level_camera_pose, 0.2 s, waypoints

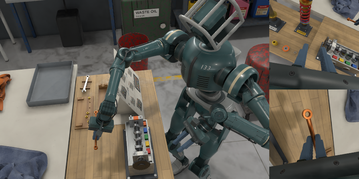R -242 1055 796, -38 92 -4, -92 -38 -9, 8. L 130 924 641, -72 64 -25, -33 0 94, 29. Base. Camera 1257, -4 68 73, 100 5 0
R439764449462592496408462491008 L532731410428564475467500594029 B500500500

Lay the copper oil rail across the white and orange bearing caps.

R462759442463593496408463492000
